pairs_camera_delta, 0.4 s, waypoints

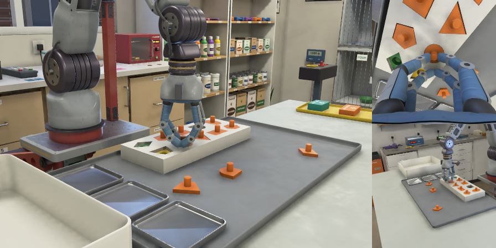R -10 35 837, -1 96 27, 99 5 -13, 9, tips 19 -12 146, 18 13 146, -18 7 144, -18 -5 144. Base. Camera 318, 1 -96 -27

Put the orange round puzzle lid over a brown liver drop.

position x=+0 y=+1 z=+0 grip=+4 thumb thumb_x=+0 thumb_y=-2 thumb_z=+0 index index_x=+0 index_y=+2 index_z=+0 middle middle_x=+0 middle_y=+2 middle_z=+0 ring ring_x=+0 ring_y=-2 ring_z=+0 | base forward=+0 left=+0 turn_left=+0.0
